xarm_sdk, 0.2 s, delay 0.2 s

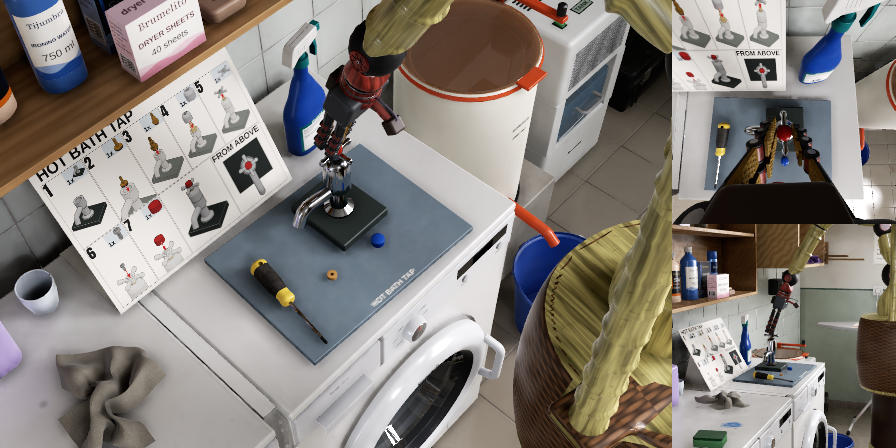R 614 169 217, 34 10 -93, 28 -96 0, 24. Camera -269 647 1296, 54 -28 -79, -52 -85 -5
arm.set_servo_cartesian([614.0, 169.4, 216.8, 179.9, -20.9, 16.4])
arm.set_gripper_position(153)

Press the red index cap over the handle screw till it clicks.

arm.set_servo_cartesian([612.7, 169.0, 218.0, 179.9, -20.7, 16.4])
arm.set_gripper_position(322)
